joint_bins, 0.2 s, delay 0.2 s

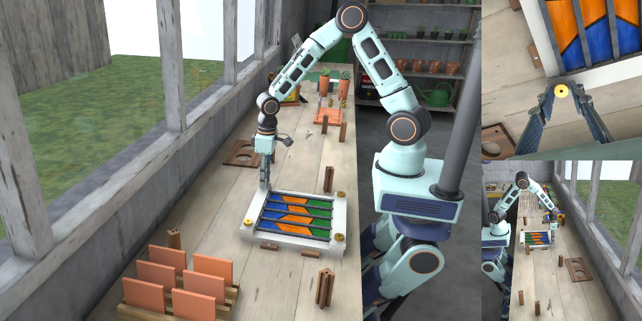R joints 24 33 32 116 -28 38 -153, 465 14 68, 0 0 -100, 2 100 0, 34. Torso joints 384. Base. Camera 243 1169 708, 24 -87 -43, -96 -27 1

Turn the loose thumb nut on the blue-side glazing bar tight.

109 124 105 128 148 125 198 33 128 128 128 128
